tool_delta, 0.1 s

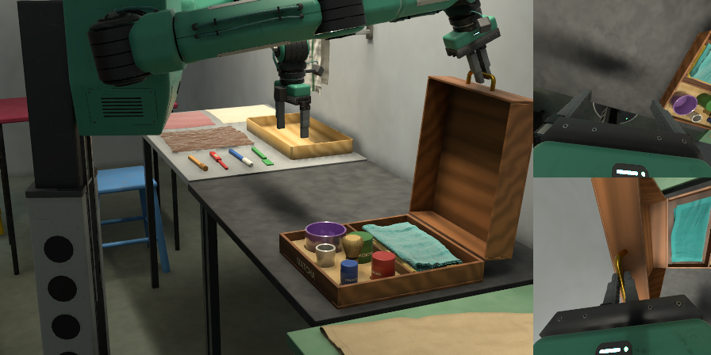R 477 310 1716, 37 92 14, -86 39 -31, 10. L 61 489 1968, 1 100 -1, 48 -1 -88, 110. Base. Camera 732, 0 30 95, 100 1 0

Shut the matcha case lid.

R500522485500500500497 L499500499500500500500 B500500500
